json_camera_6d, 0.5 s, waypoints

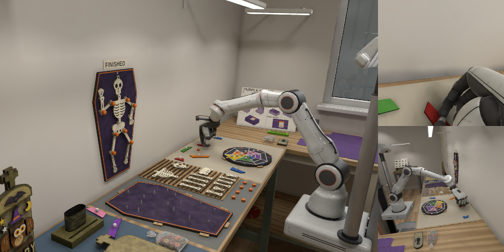R 90 116 1906, -6 96 28, -25 -29 93, 0, tips 24 52 154, 26 82 155, 9 63 93, -14 58 83, -30 58 75. Base. Camera 641, 5 -96 -28
{"arm": {"position": [0.090, 0.116, 1.906], "rotation": [-0.967, 0.010, -0.254, -0.246, -0.289, 0.925], "gripper": 0.000, "thumb": [0.024, 0.052, 0.154], "index": [0.026, 0.082, 0.155], "middle": [0.009, 0.063, 0.093], "ring": [-0.014, 0.058, 0.083], "little": [-0.030, 0.058, 0.075]}, "base": [0.000, 0.000, 0.000]}

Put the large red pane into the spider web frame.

{"arm": {"position": [0.118, 0.084, 1.888], "rotation": [-0.963, 0.015, -0.270, -0.262, -0.289, 0.921], "gripper": 0.000, "thumb": [0.025, 0.055, 0.153], "index": [0.026, 0.080, 0.155], "middle": [0.009, 0.063, 0.092], "ring": [-0.015, 0.060, 0.082], "little": [-0.030, 0.058, 0.074]}, "base": [0.000, 0.000, 0.000]}
